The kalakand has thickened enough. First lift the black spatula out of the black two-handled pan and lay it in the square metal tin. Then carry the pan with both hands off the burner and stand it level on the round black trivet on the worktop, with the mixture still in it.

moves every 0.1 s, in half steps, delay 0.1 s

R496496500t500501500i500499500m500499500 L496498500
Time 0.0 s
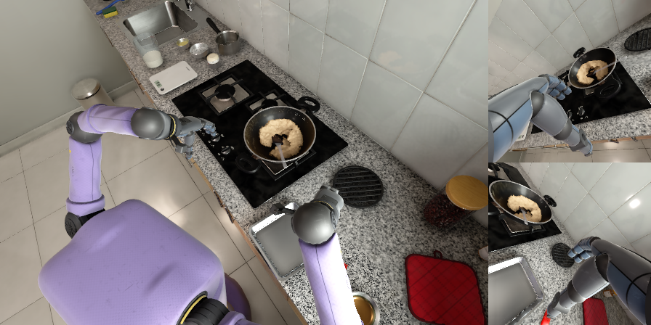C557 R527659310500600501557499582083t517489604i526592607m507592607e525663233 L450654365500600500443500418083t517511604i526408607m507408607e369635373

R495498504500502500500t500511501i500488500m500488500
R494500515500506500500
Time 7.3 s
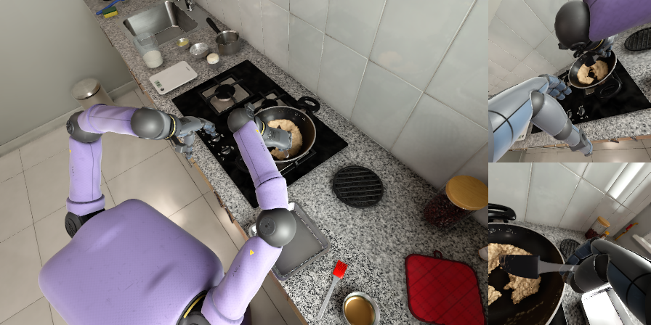C557 R508676375504598520599500483000t517537603i526542605m507542605e500650298 L450654365499600500443500418083t517511604i526408607m507408607e369635373

R499470483505502499500t502512495i500490494
R499484490t502510496i500491495
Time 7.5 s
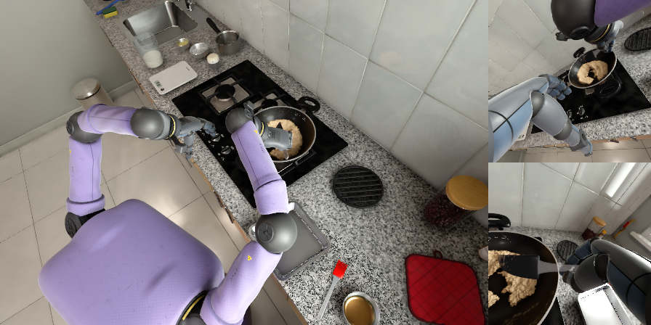C557 R508672373505597524598500481000t517537603i526542605m507542605e500646294 L449654365499600500443500418083t517511604i526408607m507408607e369635373

hold
hold
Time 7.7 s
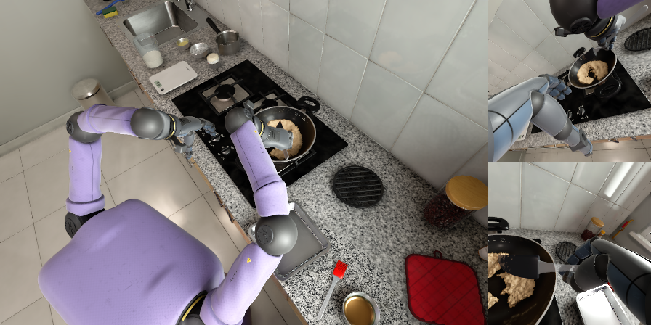C557 R508670372505597525598500481000t517537603i526542605m507542605e500645293 L450654365499600500443500418083t517511604i526408607m507408607e369635373

hold
R502496489502496501500 L499498497501502498500t500491501i500509500m500509500
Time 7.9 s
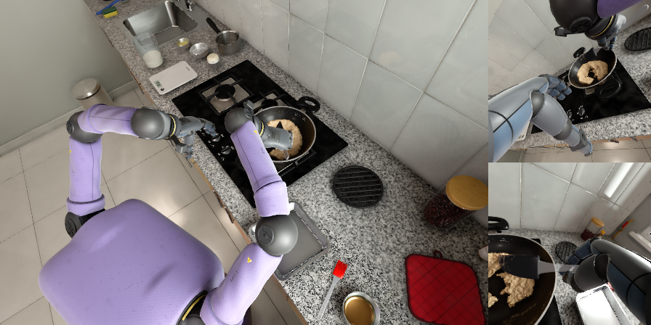C557 R508670372505597525598500481000t517537604i526542605m507542605e500645293 L450654365499600500443500418083t517511604i526408607m507408607e369635373

R505498475502490501500 L499500497502504497500t500489501i500512500m500512500
R512498453502478501500 L500504496503506495500t500487501i500512500m500512500
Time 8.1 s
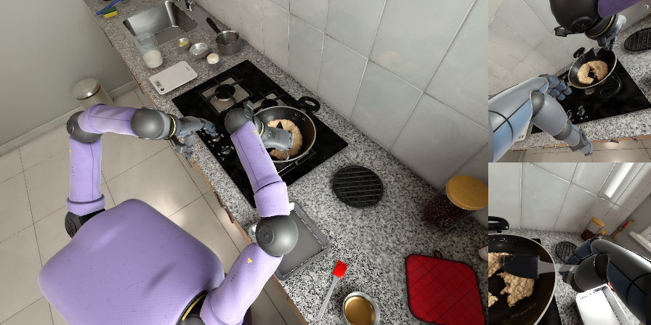C557 R509670370504597526599500483000t517537604i526542605m507542605e503645289 L450654365500600500442500419078t517506605i526413607m507413607e368635373

R517498433502468501500 L501508494507508492500t500488500i500512500m500512500
R524502412503458502500t502513495i500489494 L504510493509512489500t500488500i500512500m500512500
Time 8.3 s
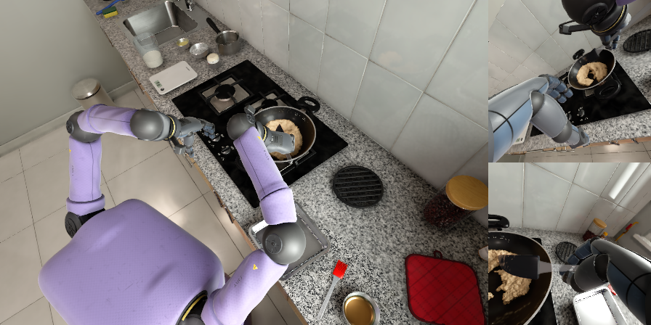C557 R509670367503597526599500489000t517537604i526542605m507542605e506645286 L450655365502600501440502420066t517500606i526419607m507419607e368635374

R524508400502448504500t502516493i500487493m500494497e573534374 L507514492510516487500t500495500i500503500m500502500
R524518398502444504500t503519490i500485490m500492496e563548370 L510520492511520486500t501482498i500511498m500506499
